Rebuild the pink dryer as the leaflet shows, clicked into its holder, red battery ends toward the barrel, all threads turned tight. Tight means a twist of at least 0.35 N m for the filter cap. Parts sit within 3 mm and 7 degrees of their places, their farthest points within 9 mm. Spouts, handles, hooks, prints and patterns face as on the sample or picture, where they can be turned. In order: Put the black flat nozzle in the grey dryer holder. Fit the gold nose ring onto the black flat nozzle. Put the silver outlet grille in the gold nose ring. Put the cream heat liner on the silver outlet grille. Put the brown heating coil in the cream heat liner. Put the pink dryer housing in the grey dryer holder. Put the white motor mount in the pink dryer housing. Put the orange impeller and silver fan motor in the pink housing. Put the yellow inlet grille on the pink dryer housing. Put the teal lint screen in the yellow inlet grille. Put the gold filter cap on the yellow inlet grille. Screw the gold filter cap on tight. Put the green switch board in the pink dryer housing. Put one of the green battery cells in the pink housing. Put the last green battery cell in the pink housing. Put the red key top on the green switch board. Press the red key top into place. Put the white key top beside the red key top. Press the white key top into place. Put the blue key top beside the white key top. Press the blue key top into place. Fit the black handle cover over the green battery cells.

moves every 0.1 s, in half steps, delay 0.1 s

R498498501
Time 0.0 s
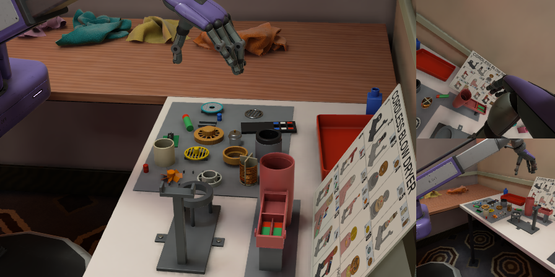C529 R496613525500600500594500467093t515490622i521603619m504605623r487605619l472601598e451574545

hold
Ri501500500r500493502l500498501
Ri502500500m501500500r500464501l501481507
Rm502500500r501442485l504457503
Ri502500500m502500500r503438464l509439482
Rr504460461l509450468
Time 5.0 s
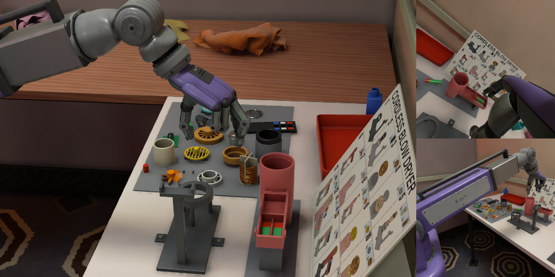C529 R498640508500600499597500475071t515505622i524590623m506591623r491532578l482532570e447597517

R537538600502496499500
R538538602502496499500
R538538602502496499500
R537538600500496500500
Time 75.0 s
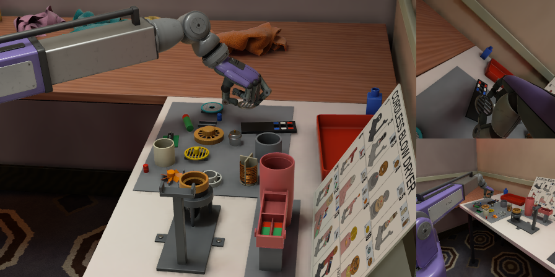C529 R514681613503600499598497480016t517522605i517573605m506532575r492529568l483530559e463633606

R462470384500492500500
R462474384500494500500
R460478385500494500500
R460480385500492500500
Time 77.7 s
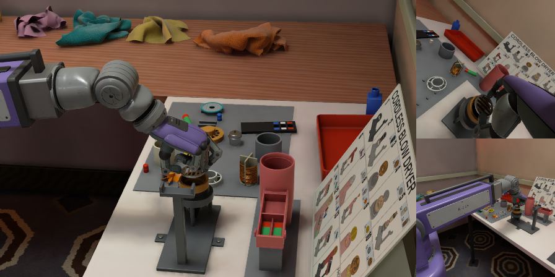C529 R486670525505600501600495498016t517522605i517573605m506532573r492529567l483530559e431625524

R499512498
R500512500499502506500
R500510500496500508500
R500504500496500508500
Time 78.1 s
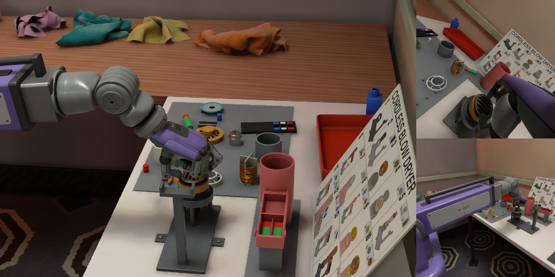C529 R486673525502600501600498497016t517522605i517573605m506532573r492529567l483530559e432626525

R499500498
hold
hold
Rt501504499i501495498
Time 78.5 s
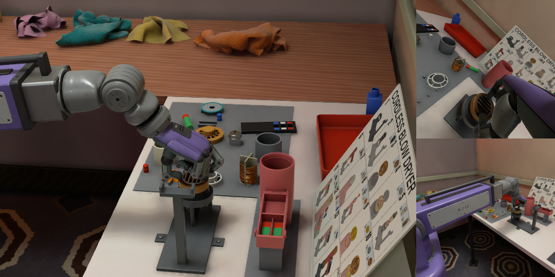C529 R486674525500600500600500497016t516522605i517573605m506532573r492529567l483530559e433626525

Rt501503499i501496498
Rt500501500i500498500r500500499
R497500499502502499500t499500500i500501500r500499500
Rr499500500
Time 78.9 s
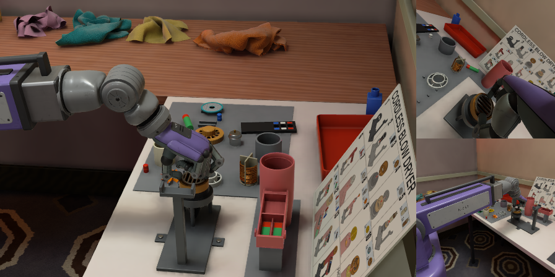C529 R486674525500600500600500497016t517522605i517573605m506532573r492529567l483530559e433626525

R499498498500500500500t500499501i500502500r500500499
R499498498t500498501r500500499
Rt499496501i499504500
Rt499495502i499506500
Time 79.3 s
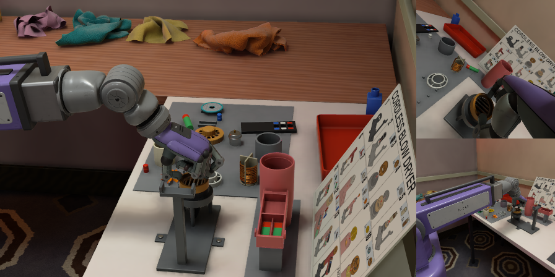C529 R486674525500600500600500496017t516521606i517574605m506532573r492528567l483530559e433626525

Rt499495502i499506500
Rt500496502
Rt500495501i500500501
Rt500495501i500499500
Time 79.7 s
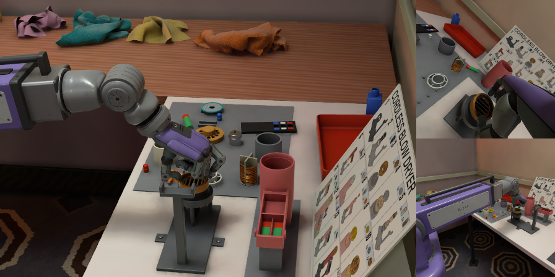C529 R486673525500600500600500496023t516519606i516580605m506532573r492528567l483530559e433626525

Ri500498500
Rt500501500i500499500m500501506r500500503l500501504
Rm500502509l500501505
Rt500503499m500502510r499502506l500500504
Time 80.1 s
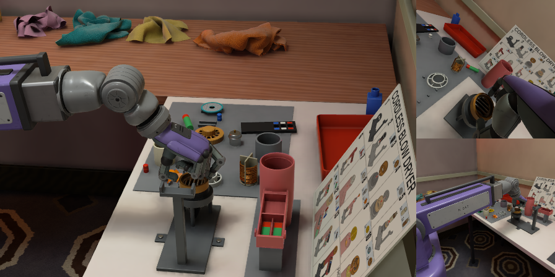C529 R486674525500600500600500496026t516514607i516579605m506532574r492528568l483531560e433626525

Rm500503508r499502505l500500506
Rm500502505r499502505l500500505
Rm500502503l500500504
Rm500501502r500501503l500501502
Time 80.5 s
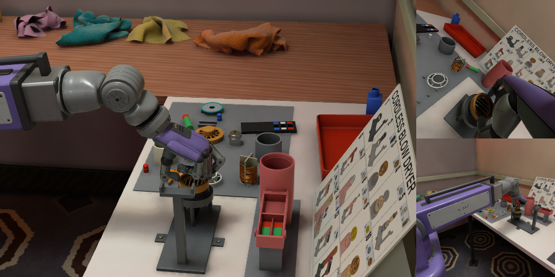C529 R486674525500600500600500496025t516517607i516579605m506536586r491530576l482531567e433626525

Rl500501502
Rl500501502
Rl500501503
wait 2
R499486498
R499474498
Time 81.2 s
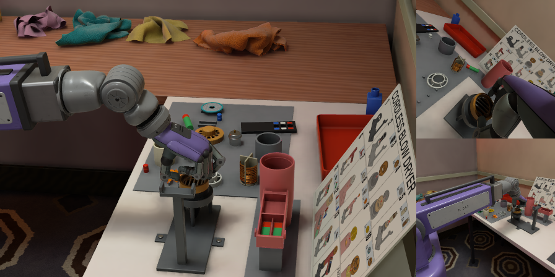C529 R486674525500600500600500496025t516517606i516579605m506536587r492531578l482532570e433626525

R499466498
R497470499
R497480499
hold
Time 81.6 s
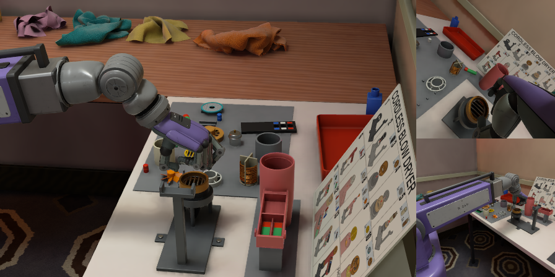C529 R486668525500600500600500496025t516517606i516579605m506536587r492531578l482532570e433621525

hold
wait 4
R499500498
hold
hold
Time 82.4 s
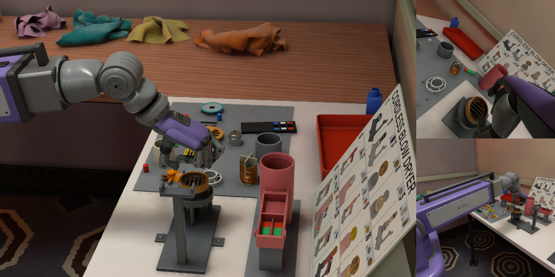C529 R486668525500600500600500496025t516517606i516579605m506536587r492531578l482532570e433621525

hold
Rt501499501i500501502m500500501
Rt501495506i501507508m499506511
Rt503487512i502516513m498522527
Rt500479513i505521511m499552534
Rt497478509i506517506m501560525
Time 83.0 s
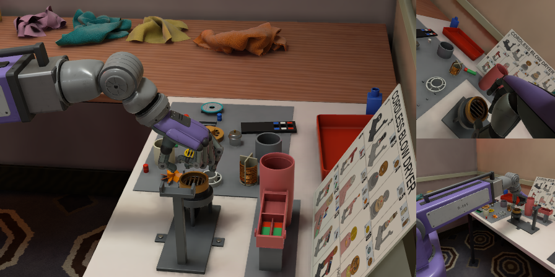C529 R486668525500600500600500496055t518506618i518594618m504557613r492531578l482532570e433621525

Rt499486504i506509501m502542510
Rt501492501i503504500m501525500
hold
Rt499498500m500506500
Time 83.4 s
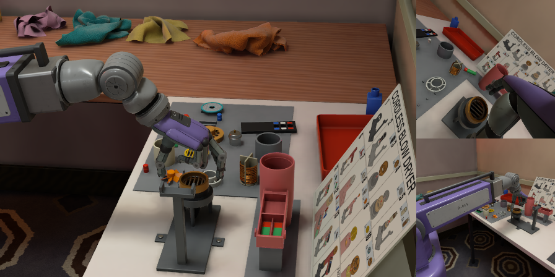C529 R486668525500600500600500496093t517491622i523603619m506602623r492531578l482532570e433621525

R498498508500504500500t498505500i500497501m500493500
R501500523500510500500t498509500i500494502m500488500
R504502546500516500500t499512500i500491503m500488500
R502506565500522500500t499512500i500490503m500490500
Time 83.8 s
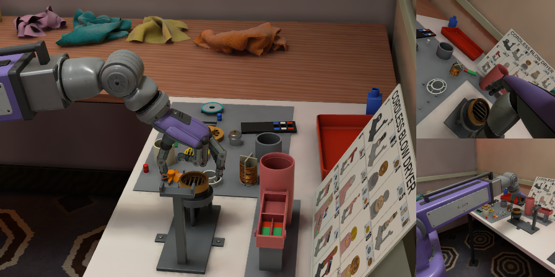C529 R486668528500600500600500492087t515496622i523600620m506596623r492531578l482532570e433621528

R495506584500528500500t500511500i500490502m500495500
R488508601499534498500t500504500i500490501m500495500
R478508612499538498500t500502500i500496501m500495500
R467510615502540499500t500501500i500496500
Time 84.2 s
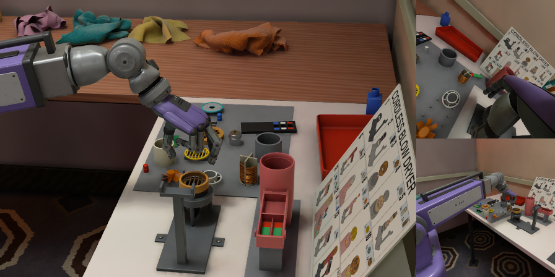C529 R485670545500600499596500472066t515507622i523587623m506588623r492531578l482532570e433623545

R460508610502538499500
R452508601500536500500t500503500
R449508591501532502500i500499500m500498500
R451506575501528502500t500510499i500495500m500494499r500499497l501500498
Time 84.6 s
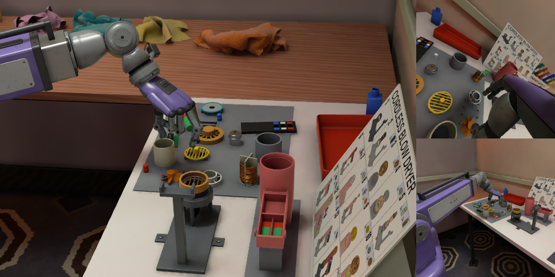C529 R477672567500600499586499448061t515509622i523585623m506585623r492531578l482532570e428625568

R461504557501522502500t500501500i501500500m501500500r500500499l500500501
R470502539501514502500m500502500
R482502524503508501500i500503500r500500501
Rl500501501
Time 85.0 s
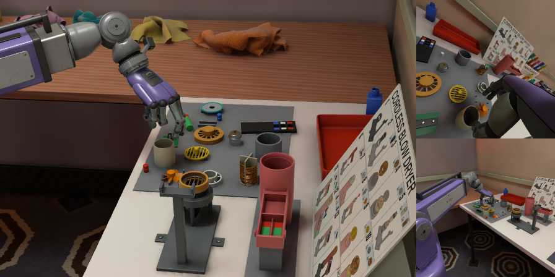C529 R469673578500600499578500437058t515511622i524584623m506584623r492531578l482532570e423626582

hold
R499498498500500500500
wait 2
R499514498
R499528498
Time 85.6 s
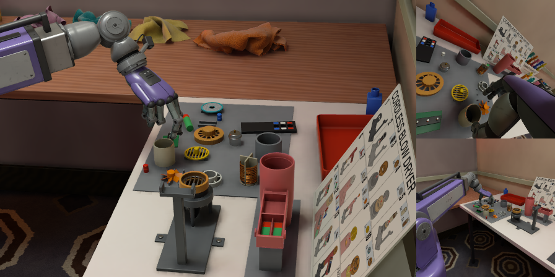C529 R469673579500600500577500436059t515511622i523585623m506585623r492531579l481532571e422626583

R499536498
R499534498
R499530498
R499526498
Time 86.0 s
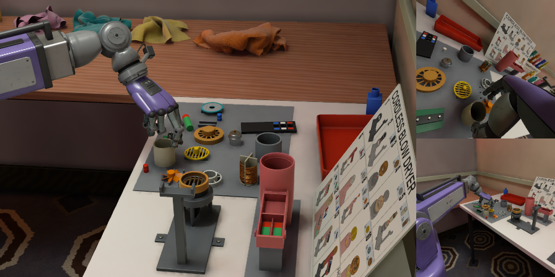C529 R469679579500600500577500436059t515511622i523585623m506585623r492531579l481532571e422631583

R499520498
R499514498
hold
hold
